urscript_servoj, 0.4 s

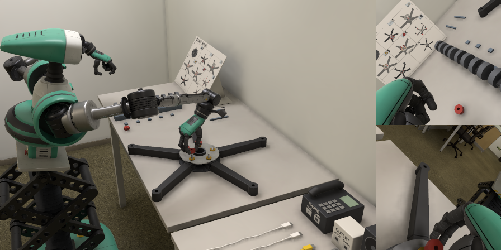R joints 120 27 -125 61 125 -111 -167, 540 -260 86, -1 0 -100, -98 -21 1, 22, tips 15 27 124, 23 64 125, 6 64 125, -10 43 56, -22 42 51. L joints 111 123 -80 124 104 -70 -14, 356 462 182, 1 1 -100, -97 26 -1, 21, tips 17 -22 107, 17 -72 108, 7 -44 75, -9 -40 66, -22 -39 60. Torso joints 165. Base. Camera 16 -1617 954, 31 83 -46, 93 -37 -3
servoj([2.0865, 0.4796, -2.1787, 1.0577, 2.1820, -1.9439, -2.9086]) # right
rq_move(198) # right
set_thumb([0.015, 0.027, 0.124]) # right
set_index([0.023, 0.064, 0.125]) # right
set_middle([0.006, 0.064, 0.125]) # right
set_ring([-0.010, 0.043, 0.056]) # right
set_little([-0.022, 0.042, 0.051]) # right
servoj([1.9440, 2.1436, -1.3946, 2.1671, 1.8121, -1.2165, -0.2365]) # left
rq_move(199) # left
set_thumb([0.017, -0.022, 0.107]) # left
set_index([0.017, -0.072, 0.108]) # left
set_middle([0.007, -0.044, 0.075]) # left
set_ring([-0.009, -0.040, 0.066]) # left
set_little([-0.022, -0.039, 0.060]) # left
set_torso([0.165])
set_base([0.000, 0.000, 0.0000])

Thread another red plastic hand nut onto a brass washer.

servoj([2.0638, 0.4775, -2.1750, 1.0520, 2.1707, -1.9276, -2.9102]) # right
rq_move(238) # right
set_thumb([0.015, 0.042, 0.120]) # right
set_index([0.022, 0.056, 0.123]) # right
set_middle([0.006, 0.056, 0.122]) # right
set_ring([-0.011, 0.042, 0.056]) # right
set_little([-0.021, 0.041, 0.051]) # right
set_thumb([0.016, -0.022, 0.107]) # left
set_index([0.017, -0.071, 0.108]) # left
set_middle([0.006, -0.044, 0.075]) # left
set_ring([-0.010, -0.040, 0.065]) # left
set_little([-0.021, -0.039, 0.059]) # left
set_base([0.000, 0.000, 0.0001])
